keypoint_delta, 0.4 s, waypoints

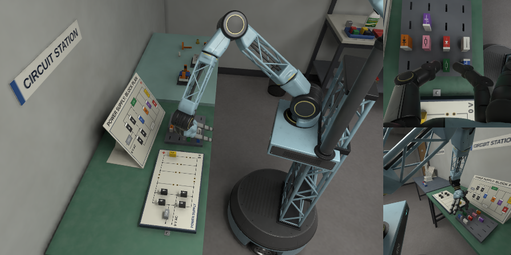R 7 1063 1048, 11 84 53, 99 -4 -15, 24, tips 0 -25 176, 30 123 158, 0 22 178, -30 125 157. Camera 1127, 2 70 72, 100 -2 0

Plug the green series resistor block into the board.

R499532503496500501505499501t500500500i500502499m500500500r500500500
